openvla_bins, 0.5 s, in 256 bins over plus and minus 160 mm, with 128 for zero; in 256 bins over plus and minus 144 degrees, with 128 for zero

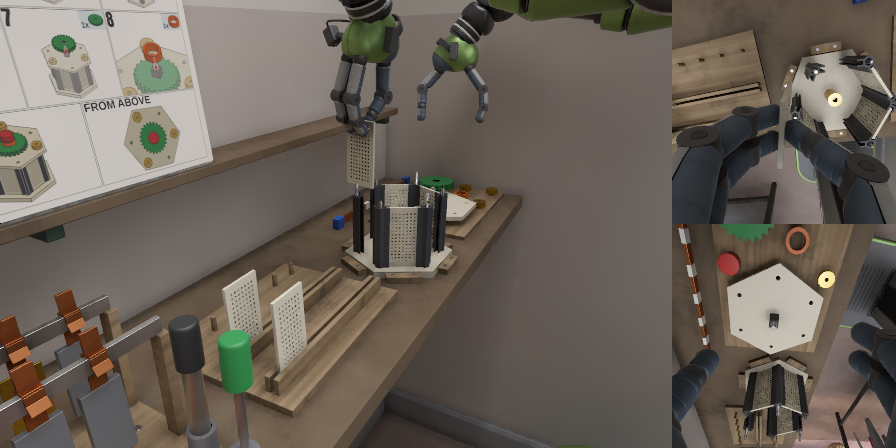R 236 -226 965, -4 98 17, 94 10 -32, 100, tips 0 -59 145, 12 58 147, -12 57 146. L 37 -146 682, -10 92 37, 73 -19 66, 0, tips 0 8 145, 12 -9 146, -12 -8 147. Base. Camera 351, -3 -93 -36

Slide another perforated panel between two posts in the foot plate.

128 128 128 128 128 128 202 128 128 128 128 128 128 128 128 128 133 143 141 128 134 131 0 128 128 128 128 128 128 128 128 128 128 128 128
